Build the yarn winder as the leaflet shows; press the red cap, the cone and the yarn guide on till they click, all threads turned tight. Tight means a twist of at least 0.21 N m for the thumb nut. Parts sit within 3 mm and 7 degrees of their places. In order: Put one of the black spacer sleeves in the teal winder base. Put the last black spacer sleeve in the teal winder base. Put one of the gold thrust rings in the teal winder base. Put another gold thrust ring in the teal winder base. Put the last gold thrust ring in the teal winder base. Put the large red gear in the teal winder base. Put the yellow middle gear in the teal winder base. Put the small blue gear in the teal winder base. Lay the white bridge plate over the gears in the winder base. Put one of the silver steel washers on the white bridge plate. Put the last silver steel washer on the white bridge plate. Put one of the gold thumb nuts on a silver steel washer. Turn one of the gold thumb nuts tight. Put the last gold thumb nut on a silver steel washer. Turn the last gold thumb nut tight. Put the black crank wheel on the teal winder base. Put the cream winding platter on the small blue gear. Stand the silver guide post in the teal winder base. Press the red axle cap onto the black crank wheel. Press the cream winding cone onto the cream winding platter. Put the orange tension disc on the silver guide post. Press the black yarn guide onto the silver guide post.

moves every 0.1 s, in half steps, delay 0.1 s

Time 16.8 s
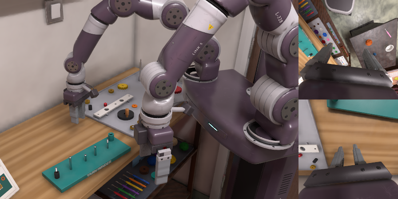C528 R440664510499600499459499409031e483552513 L507627401500600500536500407094e553518415

R513518623
R513518623
R511518620
R511518612502502498500
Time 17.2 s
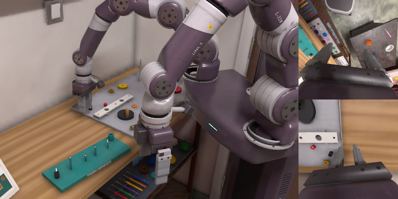C528 R443668536500600499459499409031e483555530 L507627401500600500536500407094e553518415

R510516585
R507514556
R505506527
R502500509
